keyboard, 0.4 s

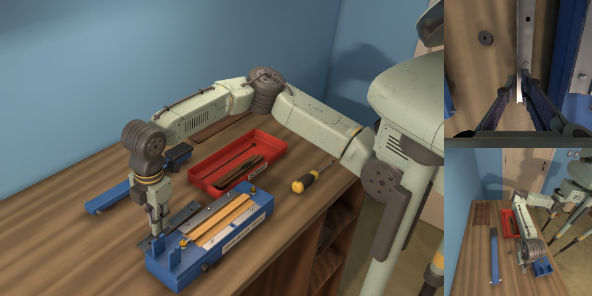R -123 758 770, 6 100 7, 76 0 -65, 12. Base. Camera 793, 2 57 82, 100 -4 0

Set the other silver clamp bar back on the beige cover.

> f7
